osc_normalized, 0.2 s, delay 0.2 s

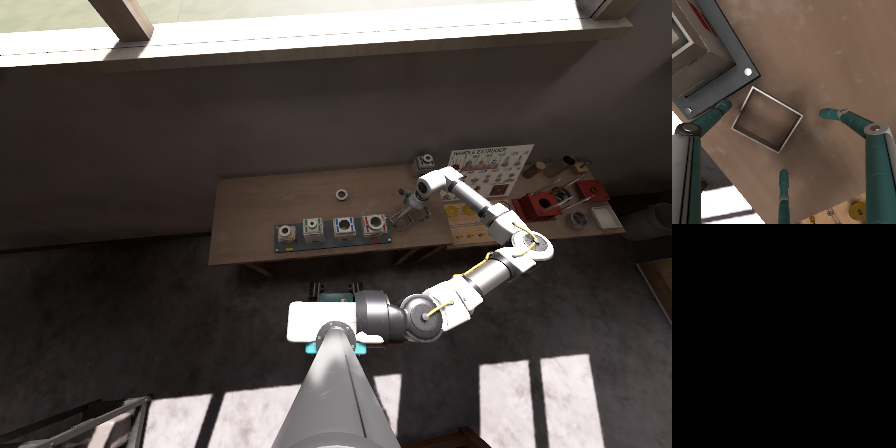R 492 -357 39, 0 0 -100, 58 -82 0, 140, tips 0 -94 200, 59 33 200, -58 34 200. Base. Camera 44 -10 1063, 36 1 -93, 1 -100 -1

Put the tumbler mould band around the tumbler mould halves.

[-0.006, 0.006, -0.073, 0.000, 0.000, 0.000, -0.59, 0.000, 0.000, 0.000, 0.000, 0.000, 0.000, 0.000, 0.000, 0.000, 0.000, 0.000, 0.000]
